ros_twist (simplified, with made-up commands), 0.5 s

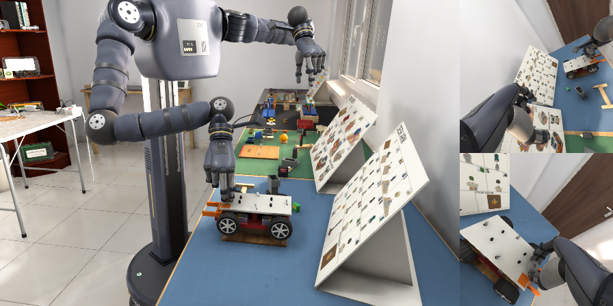R 477 -190 854, 1 1 -100, 72 -70 0, 17, tips 15 32 124, 24 64 125, 6 64 125, -10 43 56, -22 42 51. L 430 200 1103, 1 0 -100, -87 50 0, 46, tips 15 -5 124, 15 -88 125, 6 -44 74, -10 -40 66, -22 -39 60. Base. Camera 996 -686 1216, -68 66 -33, 70 72 0

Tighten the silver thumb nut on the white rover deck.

right_twist: {linear: {x: 0.000, y: 0.001, z: 0.000}, angular: {x: 0.00, y: 0.00, z: -0.37}}
right_gripper: {position: 0.002}
right_thumb: {thumb_x: 0.000, thumb_y: 0.000, thumb_z: 0.000}
right_index: {index_x: 0.000, index_y: 0.000, index_z: 0.000}
right_middle: {middle_x: 0.000, middle_y: 0.000, middle_z: 0.000}
right_ring: {ring_x: 0.000, ring_y: 0.000, ring_z: 0.000}
right_little: {little_x: 0.000, little_y: 0.000, little_z: 0.000}
left_twist: {linear: {x: 0.000, y: 0.000, z: 0.000}, angular: {x: 0.00, y: 0.00, z: 0.00}}
left_gripper: {position: 0.046}
left_thumb: {thumb_x: 0.000, thumb_y: 0.000, thumb_z: 0.000}
left_index: {index_x: 0.000, index_y: 0.000, index_z: 0.000}
left_middle: {middle_x: 0.000, middle_y: 0.000, middle_z: 0.000}
left_ring: {ring_x: 0.000, ring_y: 0.000, ring_z: 0.000}
left_little: {little_x: 0.000, little_y: 0.000, little_z: 0.000}
cmd_vel: {linear: {x: 0.000, y: 0.000}, angular: {z: 0.000}}
